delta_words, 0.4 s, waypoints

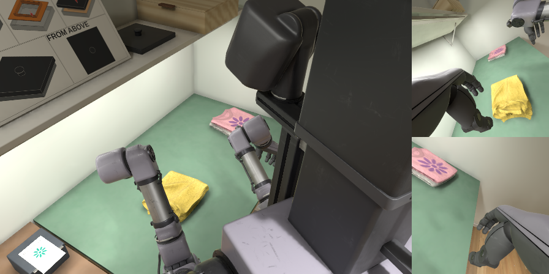R 219 821 904, -9 99 -7, 76 12 64, 50, tips 15 15 124, 23 79 125, 5 80 125, -14 80 122, -35 80 109. L -176 706 706, 3 99 17, -15 17 -97, 56, tips 15 -11 124, 24 -82 126, 5 -83 125, -14 -83 122, -36 -83 110. Base. Camera 938, 0 61 79, 100 -1 0

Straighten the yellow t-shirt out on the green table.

R right 5 down 1 near 2 tipnear 1 cw 11 tipleft 1 close 2t500501500i500500500m500500500r500499500l500499500 L near 1t500500500i500500500m500500500r500500500l500500500 B500500500
